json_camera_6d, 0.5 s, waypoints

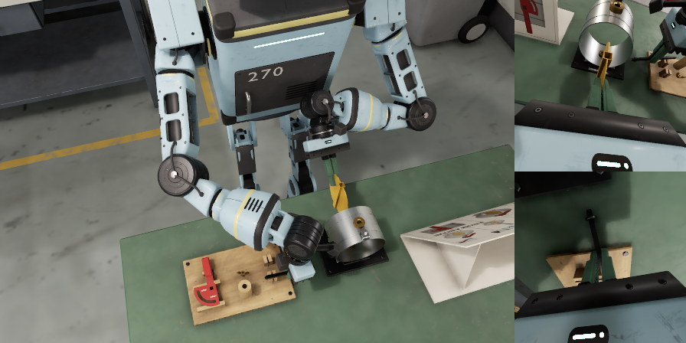R 83 255 1098, -8 55 83, 33 80 -50, 7. L 206 25 1157, 24 97 7, -96 24 -15, 1. Base. Camera 1097, -2 -54 -84
{"right": {"position": [0.083, 0.255, 1.098], "rotation": [0.940, -0.236, 0.246, 0.331, 0.799, -0.502], "gripper": 0.007}, "left": {"position": [0.206, 0.025, 1.157], "rotation": [0.157, 0.028, -0.987, -0.959, 0.245, -0.145], "gripper": 0.001}, "base": [0.000, 0.000, 0.000]}

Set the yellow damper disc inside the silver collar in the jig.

{"right": {"position": [0.086, 0.239, 1.083], "rotation": [0.825, -0.458, 0.331, 0.563, 0.716, -0.412], "gripper": 0.000}, "left": {"position": [0.206, 0.025, 1.156], "rotation": [0.156, 0.025, -0.987, -0.959, 0.245, -0.146], "gripper": 0.000}, "base": [0.000, 0.000, 0.000]}
